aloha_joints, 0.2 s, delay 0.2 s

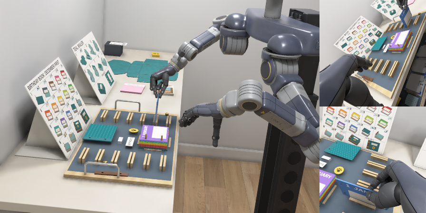R joints 98 91 -112 132 49 -34 80, 382 -245 134, 12 45 -88, 96 -29 -1, 0, tips 15 39 124, 17 51 125, 7 43 71, -10 41 63, -21 39 57. L joints 95 59 -63 104 106 -90 -50, 375 327 206, 14 -21 -97, -54 80 -26, 96, tips 15 12 123, 21 -106 124, 4 -106 125, -13 -107 122, -28 -104 102. Torso joints 559. Base. Camera 835 1600 763, -23 -91 -34, -97 22 7
[1.654, 1.029, -1.093, 1.812, 1.856, -1.574, -0.872, 1.00, 0.015, 0.012, 0.123, 0.021, -0.106, 0.124, 0.004, -0.106, 0.125, -0.013, -0.107, 0.122, -0.028, -0.104, 0.102, 1.709, 1.592, -1.947, 2.309, 0.861, -0.588, 1.388, 0.00, 0.015, 0.039, 0.124, 0.017, 0.051, 0.125, 0.007, 0.043, 0.071, -0.010, 0.041, 0.063, -0.021, 0.039, 0.057, 0.559, 0.000, 0.000, 0.000]

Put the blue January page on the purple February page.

[1.653, 1.031, -1.091, 1.813, 1.857, -1.574, -0.870, 1.00, 0.015, 0.012, 0.123, 0.021, -0.106, 0.124, 0.004, -0.106, 0.125, -0.013, -0.107, 0.122, -0.028, -0.104, 0.102, 1.474, 1.803, -1.779, 2.224, 1.334, -0.756, 1.430, 0.00, 0.018, 0.065, 0.113, 0.022, 0.026, 0.112, 0.007, 0.043, 0.067, -0.010, 0.041, 0.059, -0.020, 0.040, 0.054, 0.559, 0.000, 0.000, 0.000]
